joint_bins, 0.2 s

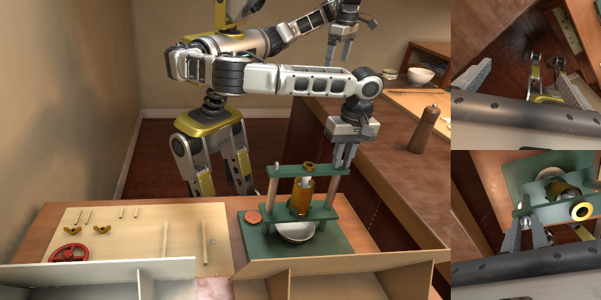R joints 101 19 -99 63 -78 90 -99, 557 -120 274, 0 1 -100, -62 -78 -1, 18. L joints 137 63 -103 119 -57 105 -122, 318 256 411, 0 0 -100, 0 -100 0, 110. Torso joints 431. Base. Camera 775 -802 703, -57 63 -54, 72 69 5

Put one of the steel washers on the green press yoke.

127 128 128 128 128 127 128 36 128 128 128 128 128 128 128 255 128 128 128 128
